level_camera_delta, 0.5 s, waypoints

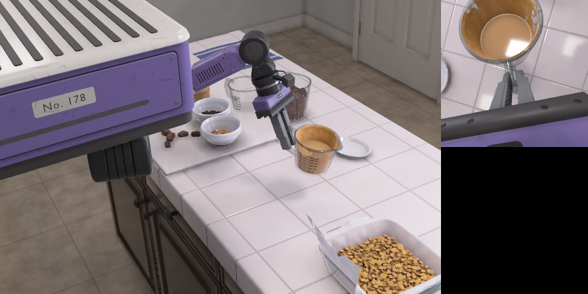R 118 844 1406, 28 94 -19, -56 1 -83, 11. Camera 996, -3 51 86, 100 7 0

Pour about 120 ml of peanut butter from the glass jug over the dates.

R549487404509525512489
